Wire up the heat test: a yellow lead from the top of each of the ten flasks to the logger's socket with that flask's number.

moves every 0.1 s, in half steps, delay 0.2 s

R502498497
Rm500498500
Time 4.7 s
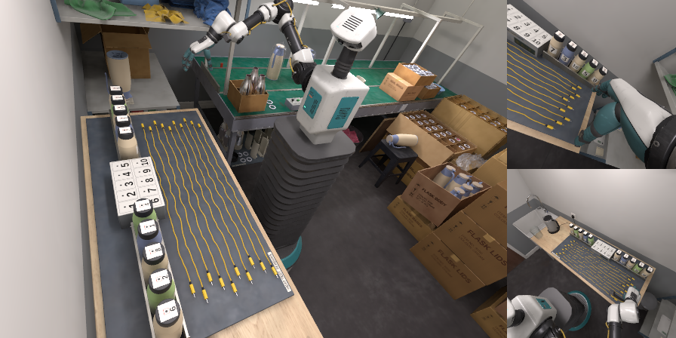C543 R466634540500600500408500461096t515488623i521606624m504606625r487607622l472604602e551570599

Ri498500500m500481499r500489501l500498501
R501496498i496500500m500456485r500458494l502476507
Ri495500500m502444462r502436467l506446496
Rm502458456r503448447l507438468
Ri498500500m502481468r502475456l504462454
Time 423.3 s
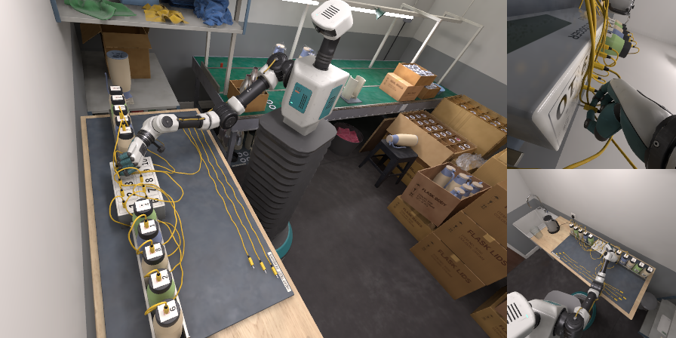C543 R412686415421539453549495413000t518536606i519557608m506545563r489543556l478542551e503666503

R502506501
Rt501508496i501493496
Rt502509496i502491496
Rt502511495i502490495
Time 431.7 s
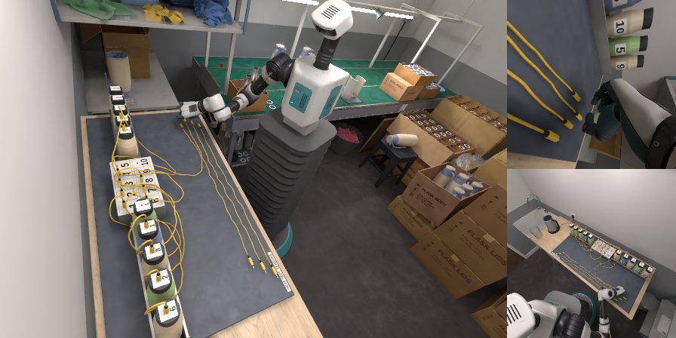C543 R454703538474577558409500460009t518530607i518564608m506544574r490540566l478540560e534680584

R490510492500494500500
R480524486503488499500
R474540484503484499500
R474544484500484500500
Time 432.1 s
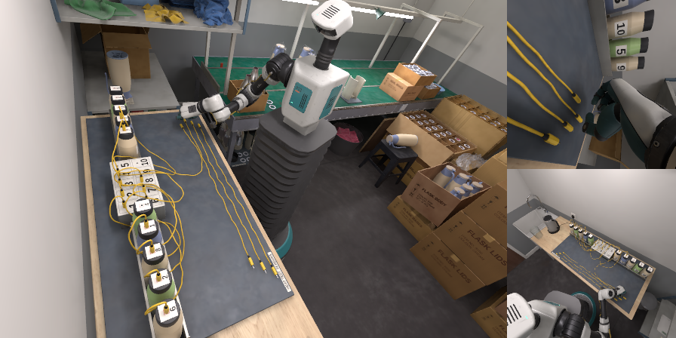C543 R453705537472577558410500457009t518530607i518564608m506544574r490540566l478540560e534680583

R484540487
R494530493500496500500
R501522496500498500500
R503516497
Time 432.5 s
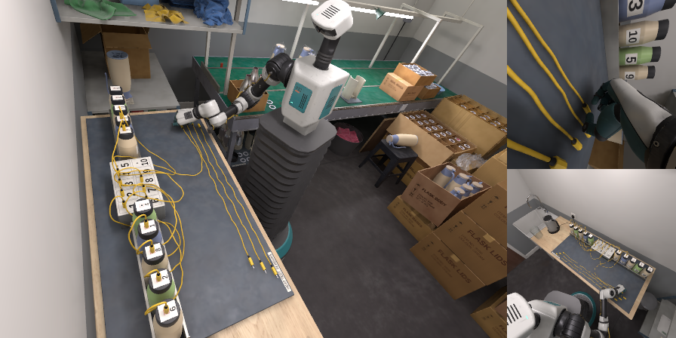C543 R448713535468577556414500450009t518530607i518564608m506544574r490540566l478540560e535682581

R505518498
R506524500
R506524500i500500501
Rt502501499i500498500
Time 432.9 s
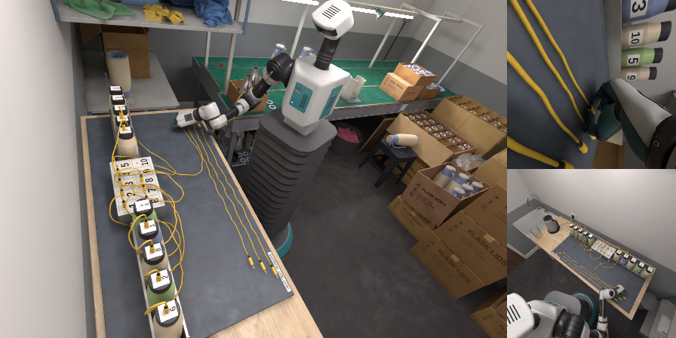C543 R448715534466576555414499449009t516530606i518564607m506544574r490540566l478540560e537684579

Rt503505498i501494499m500500497r500500498l501500498
Rt503510496i502490497r500500497
Rm500500497l501500497
Rt502506499m500500497r500500497
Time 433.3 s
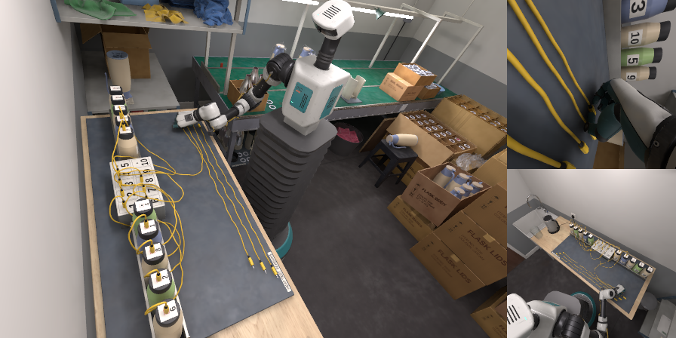C543 R448716534466576555414498449006t516532604i518563605m506544573r490540565l479540559e537684579

Rt502502500i500496501m500500497r500500497l501500498
Rt502500501i500498502m500500497r500500497l500500498
Rt502501500i500496501m500500497r500500497l500500498
Rt502506498i501492499m500500497l500500498
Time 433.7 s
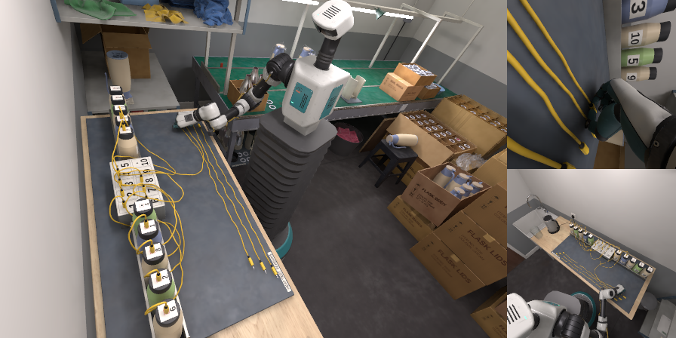C543 R448716534466577555414498449001t516536603i519560604m507544569r490540562l479540556e537684579

Rt502508497i501490498m500500497r500501497l500501498
Rt502509497m500500497l500501498
Rm500501498l500501498
Ri502489497m500501498r500501499l500501498
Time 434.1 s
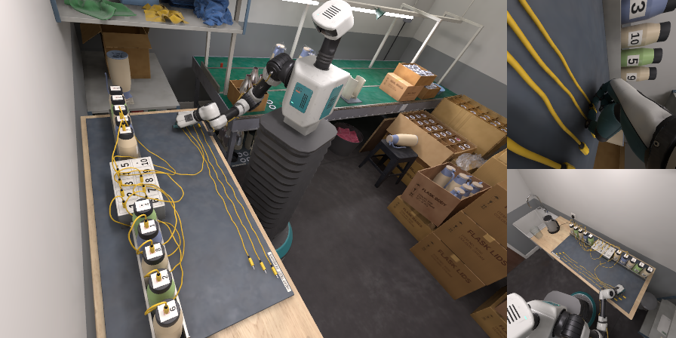C543 R448716534466577554414498449000t516536604i519560604m507544566r490540559l479540554e537684579

R505520504r500501499
R505512504t503509496
R504502506
R502494505r500501499
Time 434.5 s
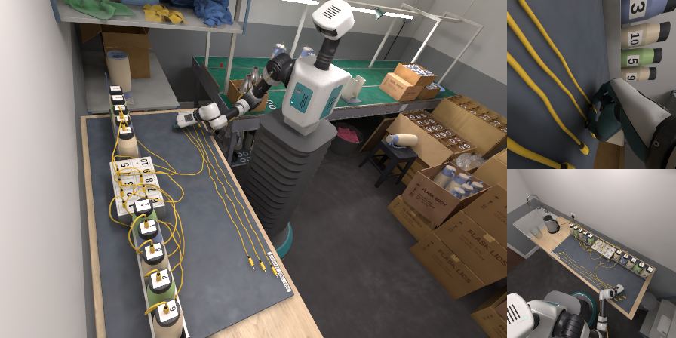C543 R448715534466577554414498449001t516537604i519560605m507545563r490541557l478541551e537684579

R503482503t502511495i502489496
R500464500
R499444497497502501500t501508496i500492497r499501499
R499432497483508504500t501504498i499495498
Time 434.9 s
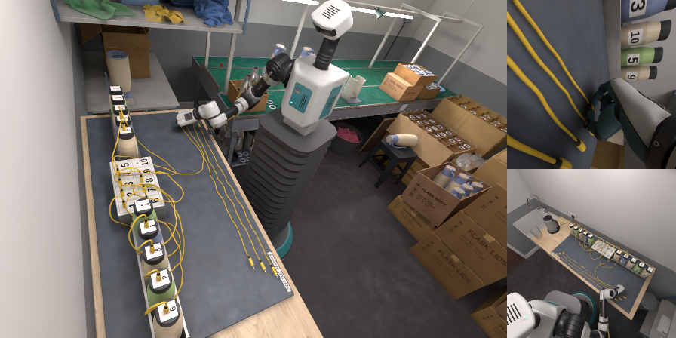C543 R448713535468577555414500449000t518536605i520558607m507545563r490542556l478541551e536683581

R498428495469516509500
R489436483458520509500t501505498r500501500
R478446468453522510500
R470458456451522509500
